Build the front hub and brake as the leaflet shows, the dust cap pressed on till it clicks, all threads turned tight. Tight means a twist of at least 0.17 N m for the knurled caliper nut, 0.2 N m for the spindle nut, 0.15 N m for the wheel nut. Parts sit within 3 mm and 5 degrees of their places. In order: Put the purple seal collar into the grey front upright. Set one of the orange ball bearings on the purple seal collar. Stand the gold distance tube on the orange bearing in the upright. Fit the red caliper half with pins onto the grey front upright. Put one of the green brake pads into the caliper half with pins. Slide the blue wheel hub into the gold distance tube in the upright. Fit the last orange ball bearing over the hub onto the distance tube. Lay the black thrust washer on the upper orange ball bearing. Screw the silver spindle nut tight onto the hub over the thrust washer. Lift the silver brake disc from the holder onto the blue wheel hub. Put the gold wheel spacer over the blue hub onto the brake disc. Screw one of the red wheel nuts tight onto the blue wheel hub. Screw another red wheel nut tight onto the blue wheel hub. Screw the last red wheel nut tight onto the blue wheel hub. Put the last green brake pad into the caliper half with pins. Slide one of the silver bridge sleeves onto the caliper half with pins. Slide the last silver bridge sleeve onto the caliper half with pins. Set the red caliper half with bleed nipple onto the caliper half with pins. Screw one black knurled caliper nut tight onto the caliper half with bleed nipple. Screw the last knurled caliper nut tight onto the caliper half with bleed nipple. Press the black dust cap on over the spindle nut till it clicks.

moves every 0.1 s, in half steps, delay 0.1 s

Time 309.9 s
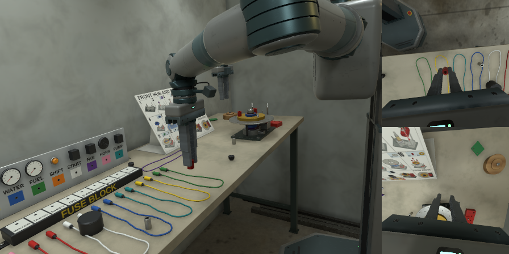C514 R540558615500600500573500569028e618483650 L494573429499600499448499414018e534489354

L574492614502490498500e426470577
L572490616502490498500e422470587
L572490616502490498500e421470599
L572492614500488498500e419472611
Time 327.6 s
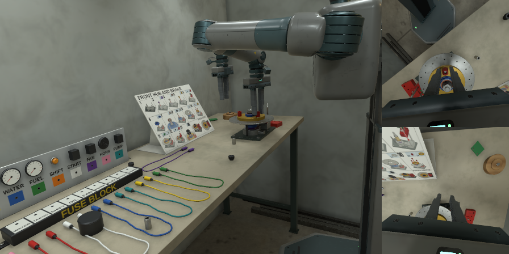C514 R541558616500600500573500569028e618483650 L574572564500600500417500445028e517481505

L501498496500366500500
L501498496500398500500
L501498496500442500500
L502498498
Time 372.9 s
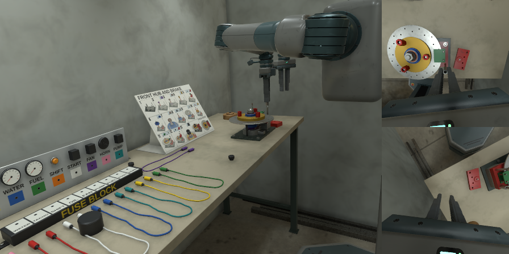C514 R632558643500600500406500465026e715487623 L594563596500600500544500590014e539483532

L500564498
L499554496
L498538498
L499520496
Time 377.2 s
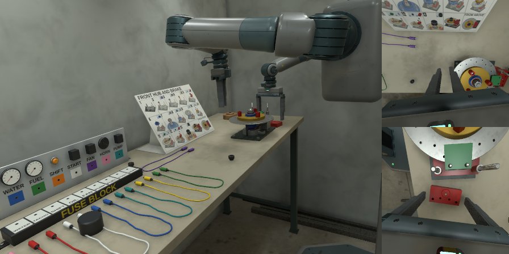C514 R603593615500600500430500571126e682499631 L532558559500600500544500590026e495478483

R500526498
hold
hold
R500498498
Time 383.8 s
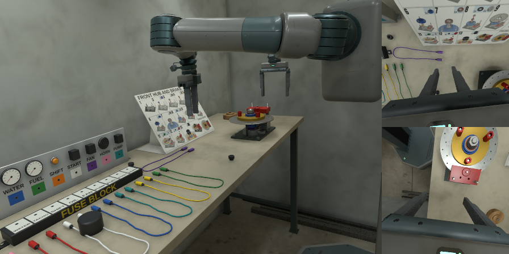C514 R610558607499600500417499556118e689483629 L494560538500600500548500588042e485482455

R621496533 L384508431500506502500
R617496533 L384506433
R607496530 L384506433500504502500
R586496523 L384506431500504502500
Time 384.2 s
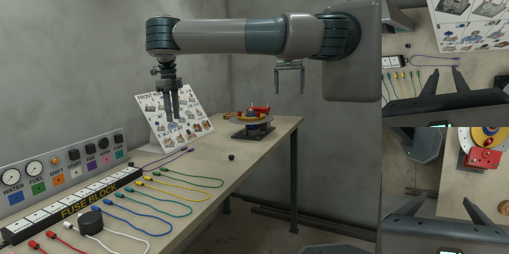C514 R631558613499600500417499556118e713486624 L473562525500600500551500586042e484484442

R562496516 L384506431500506502500e498508469
R535498508 L384508431e499506478
L382508433500504500500
L384510433500504500500
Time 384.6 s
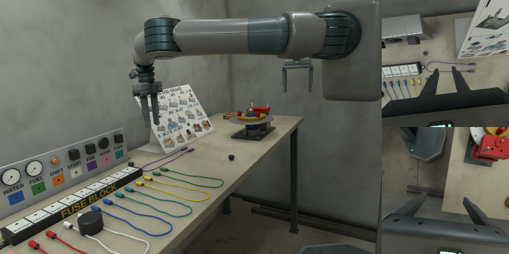C514 R641558616499600500417500556118e726489618 L455563515500600500553500585042e484486435

L387512435500506502500
L408542444
R502498498 L433574459
L463602477
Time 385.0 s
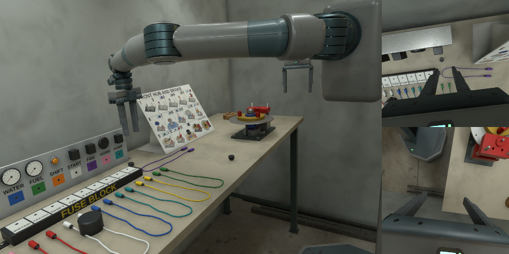C514 R641558617500600500417500556118e726489618 L433568502501600500556499583042e483490434

L485610490
L498594498
L502570498
L502538498
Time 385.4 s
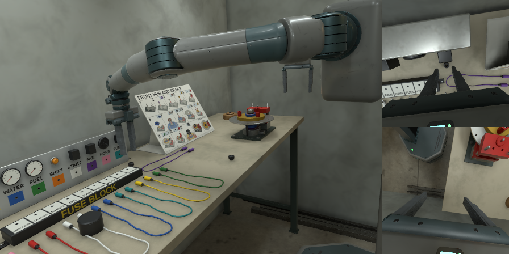C514 R641558617500600500417500556118e726489618 L430586501500600500556500583042e483499436

hold
hold
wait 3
L502498500
R502498500
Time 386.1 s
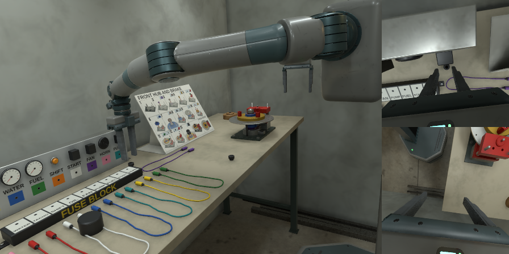C514 R641558617500600500417500556118e726489618 L430590501500600500556500583042e483501437

hold
L502498500
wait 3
L502516502
L501534506
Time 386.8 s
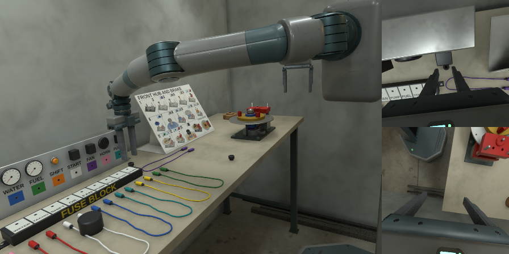C514 R641558617500600500417500556118e726489618 L430590501500600500556500583042e483501437

L501548506
L499546504e503520525
L502532500
hold
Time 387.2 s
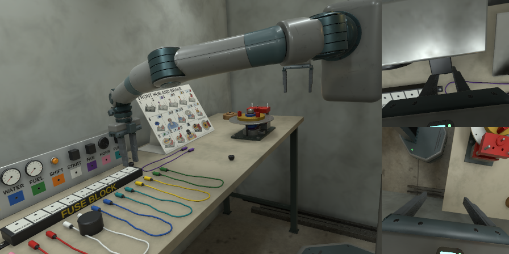C514 R641558617500600500417500556118e726489618 L430598502500600500556500583042e484505440

L502502498500502500500
hold
hold
hold
L502498500500500500460
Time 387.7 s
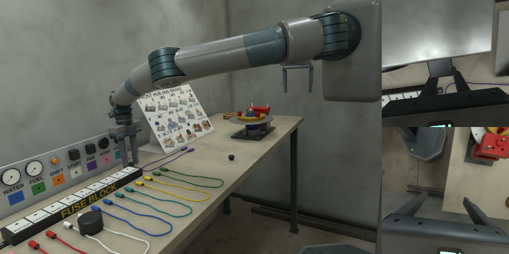C514 R641558617500600500417500556118e726489618 L430599502500600500557500582042e484505441

L502496498500500500460
L502496498500500500463
hold
L500494498
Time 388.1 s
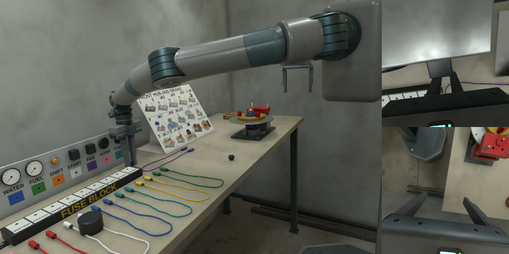C514 R641558617500600500417500556118e726489618 L430599502500600500557500582022e484505441

L500478498
L502454500
L506422503500496500500
L515400508500490500500
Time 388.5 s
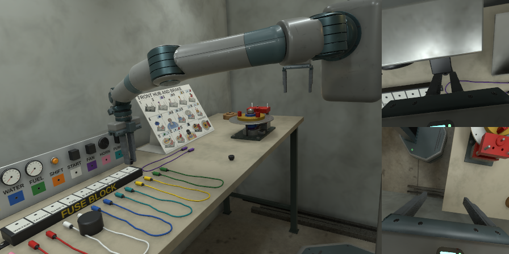C514 R641558617500600500417500556118e726489618 L430595502500600500557500582022e484504440

L541406525500468500500
L573428548500446500500
L597454565500428500500
L606470574500422498500
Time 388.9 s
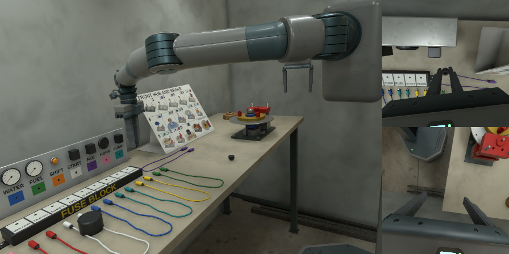C514 R641558617500600500417500556118e726489618 L438580508499600500537500593022e483496437

L609478576500418498500e501480536
L611480577500416498500e503478543
L611480575502416498500
L610480574502416498500
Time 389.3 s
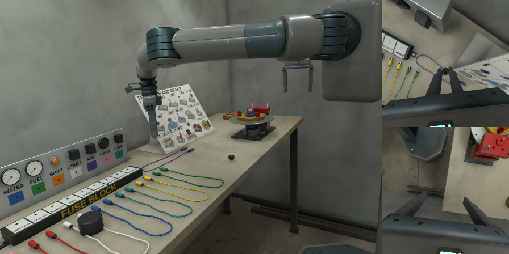C514 R641558617500600500417500556118e726489618 L457576522499600499488501599022e483492442

L610482574502416498500
L609482576500416500500
L609484576500416500500e513482576
L609484576500416500500
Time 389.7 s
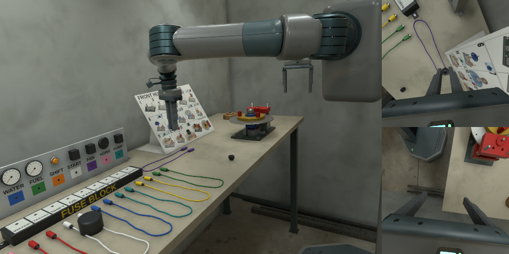C514 R641558617500600500417500556118e726489618 L474573534500600500446500584022e484489451

L610484574500416498500
L610482574502416498500
L610482574502416498500
L610484574502416500500
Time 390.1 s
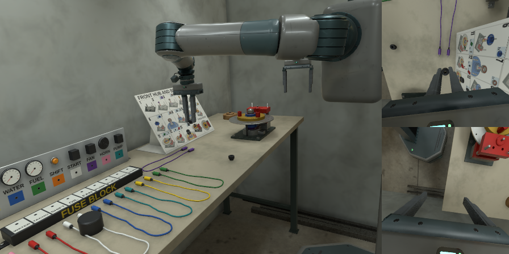C514 R641558617500600500417500556118e726490618 L495570550500600500409500541022e487486465

L610484574500416500500
L610484574500416500500e542480596
L610482574500416500500
L608482574502416500500
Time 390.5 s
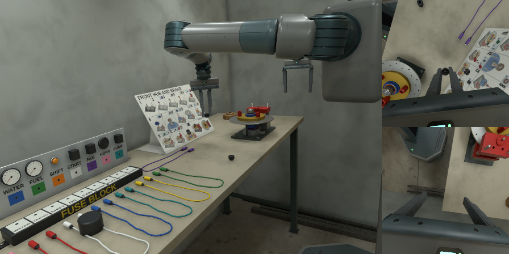C514 R641558617500600500417500556118e726490618 L515568564500600499400500490022e493483481

L608482572502416500500
L608482574502416500500
L610482574502416500500
L610484574500416500500
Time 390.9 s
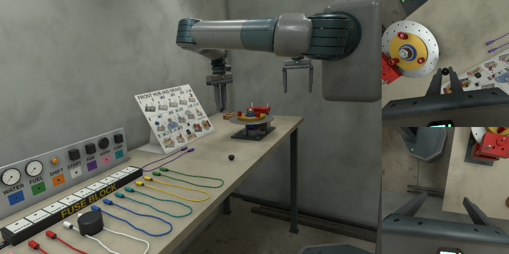C514 R641558617500600500417500556118e726489618 L534565578500600500418499442022e503480498

L608484574502416500500
L608482574502416498500
L608482574502416500500
L608482572502418500500
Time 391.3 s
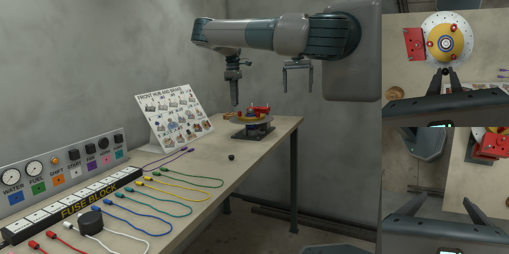C514 R641558617500600500417500556118e726489618 L551563590500600500452499412022e516478514

L604486570502420500500e605492578
L597490565502426500500
L578498552502440500500
L556504535502458500500
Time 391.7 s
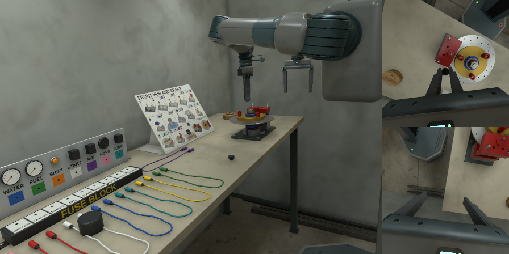C514 R641558617500600500417500556118e726489618 L571560605500600499504499400022e534476528

L528504518502476500500
L509502505
hold
hold
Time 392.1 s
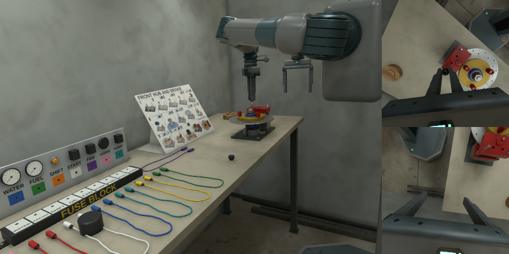C514 R641558617500600500417500556118e726489618 L577561609499600500519500402022e542477532

hold
hold
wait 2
L499498494
hold
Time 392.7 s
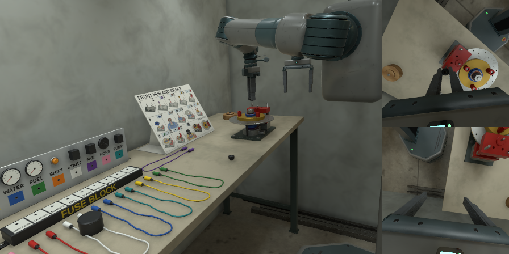C514 R641558617500600500417500556118e726489618 L576561609500600500519500402022e542477532

hold
hold
hold
L502506496
L502514496500500498500
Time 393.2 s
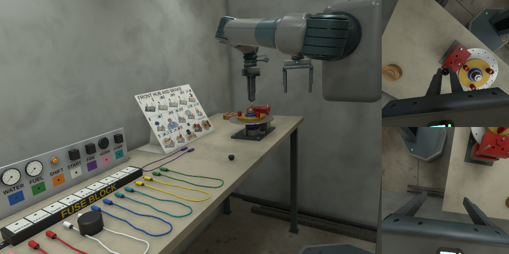C514 R641558617500600500417500556118e726489618 L576561608499600500519500402022e541477532

L502522496
L500524498
L500524498
L500522498
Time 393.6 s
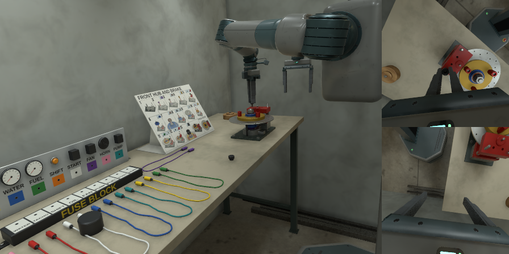C514 R641558617500600500417500556118e726489618 L577566608500600500519500402022e541479532

L501514496
hold
hold
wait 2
L500500498500548500500
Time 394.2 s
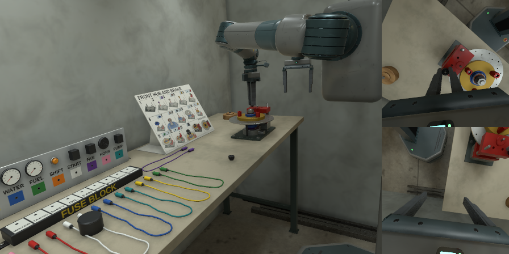C514 R641558617500600500417500556118e726489618 L577568608500600500519500402022e541481533

L500500498500596500500
L500500498500630500500
L500500498500640500500
L500500498502642500500
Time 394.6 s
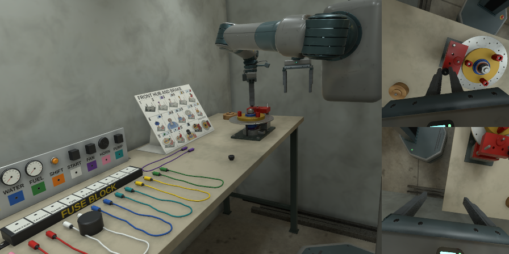C514 R641558617500600500417500556118e726489618 L577568608500600500474500403022e541483533

L500500498502642500500
L500500498500642500500
L500500498500642500500
L500500498500642500500
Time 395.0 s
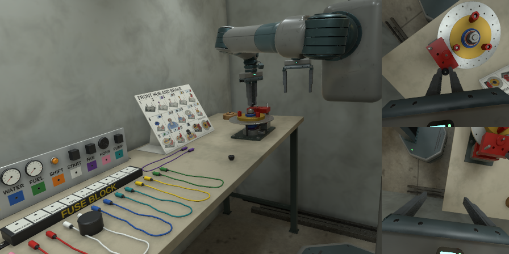C514 R641558617500600500417500556118e726489618 L577568608500600500410500457022e540486533

L500500498502642500500
L500500498500642498500
L500500498500642498500
L500500498500642500500
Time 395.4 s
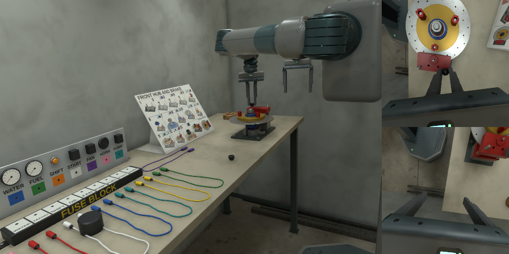C514 R641558617500600500417500556118e726489618 L577568608500600500409500541022e539488532

L502500498500642500500
L502500498500642500500
L502500498500642498500
L500500498500640498500
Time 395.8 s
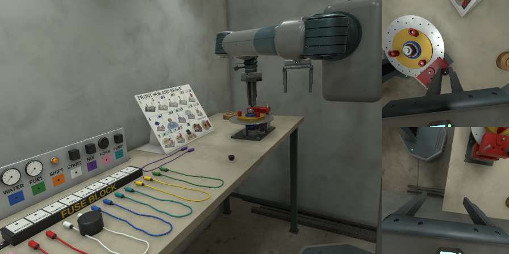C514 R641558617500600500417500556118e726489618 L576568608500600500472500596022e539490532

L500500498500638500500
L500500498500636500500
L500500498500636500500
L501500496500636500500
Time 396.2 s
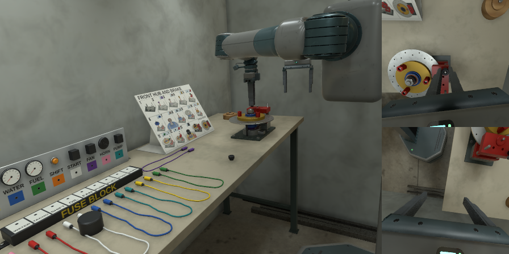C514 R641558617500600500417500556118e726489618 L576568608500600500553500585022e538492532

L501500496500636500500
L501500496500636500500
L500500498500634500500
L500500498500606500500
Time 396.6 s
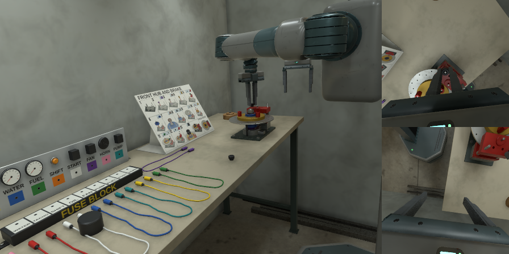C514 R641558617500600500417500556118e726489618 L577568608500600500598500518022e538493532

L500500498500562500500
hold
hold
hold
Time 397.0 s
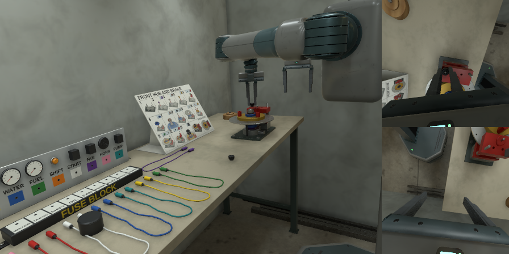C514 R641558617500600500417500556118e726489618 L577568608500600500596500471022e538493532

L501500496500500500510
L501500496500500500508
hold
L498496498500470500500
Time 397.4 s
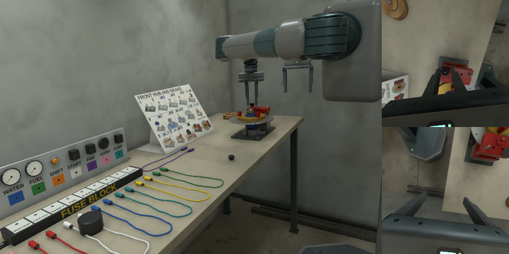C514 R641558617500600500417500556118e726489618 L577569608500600500595500470032e538494532

L500496498500426500500
L500496498500388500500
L501498496500370500500
L501498496502366500500e504492502
